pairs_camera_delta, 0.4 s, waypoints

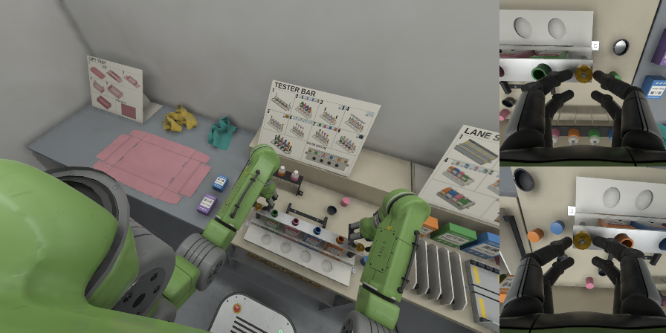R 377 253 710, 0 61 79, -95 -26 20, 29, tips 18 -23 147, 18 22 147, -18 22 146, -18 -22 146. L 42 134 800, 0 61 79, -91 -33 26, 30, tips 18 23 147, 18 -23 147, -18 -22 147, -18 22 146. Base. Camera 859, 0 -60 -80

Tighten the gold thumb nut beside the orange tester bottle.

R: position x=-16 y=+1 z=-2 rotation rx=+0.1 ry=-31.8 rz=-41.7 grip=+1 thumb thumb_x=+0 thumb_y=+0 thumb_z=+0 index index_x=+0 index_y=-1 index_z=+0 middle middle_x=+0 middle_y=+0 middle_z=+0 ring ring_x=+0 ring_y=+0 ring_z=+0 | L: position x=-16 y=+0 z=+0 rotation rx=-0.1 ry=-31.8 rz=-41.8 grip=-1 thumb thumb_x=+0 thumb_y=+0 thumb_z=+0 index index_x=+0 index_y=+0 index_z=+0 middle middle_x=+0 middle_y=+1 middle_z=+0 ring ring_x=+0 ring_y=-1 ring_z=+0 | base forward=+0 left=+0 turn_left=+0.0
